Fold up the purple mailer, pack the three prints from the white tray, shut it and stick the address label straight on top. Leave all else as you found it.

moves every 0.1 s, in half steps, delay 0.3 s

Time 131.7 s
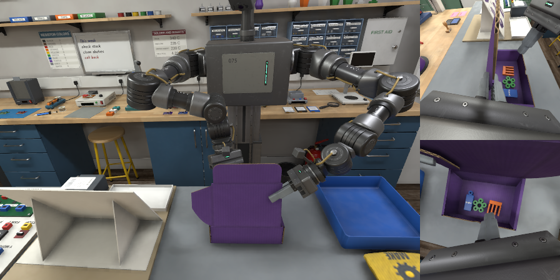C528 R508637412518588457406502467000e434554441 L541627388417556494511528595007e644563430

R401490487479496493500e384530614
R422494490483498494500e412528596
R444494491487498496500
R473496494
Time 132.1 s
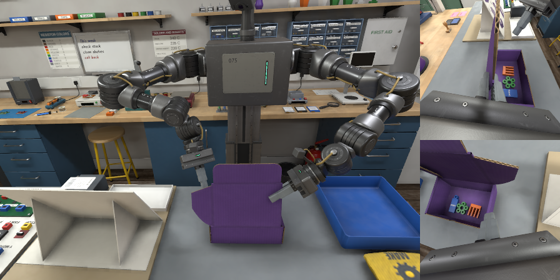C528 R486635410524580445407503464000e407560461 L541627388417555494511528595007e644563430

hold
hold
hold
hold
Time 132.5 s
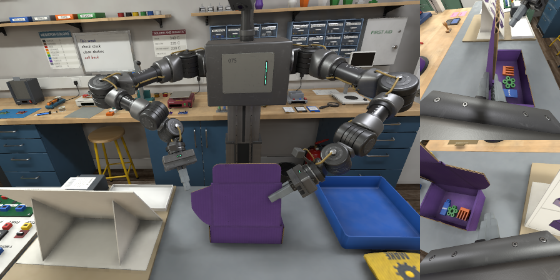C528 R476634409527575439407502462000e400562471 L541627388417555494511528595007e644563430

R498496482496492499500 L498504500
R494492458491484495500 L500508500
R489486431487474494500 L500508500
R486482413483466492500
